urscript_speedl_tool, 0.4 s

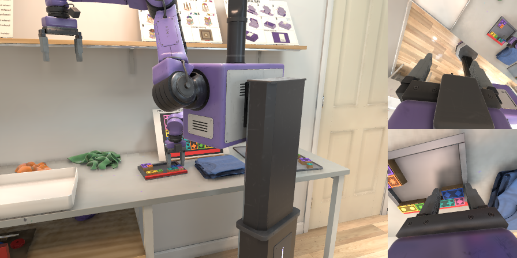R -89 493 1306, 0 100 0, 91 0 41, 60. L -429 -13 948, 0 100 0, 72 0 69, 94. Base. Camera 526, 0 23 97, 100 0 0

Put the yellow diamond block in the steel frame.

speedl(in_tool([-0.026, 0.127, -0.092, 0.00, 0.00, -0.02]), a=5) # right
rq_move(91) # right
speedl(in_tool([0.000, 0.000, 0.000, 0.00, 0.00, 0.00]), a=5) # left
rq_move(0) # left
set_base([0.000, 0.000, 0.000])
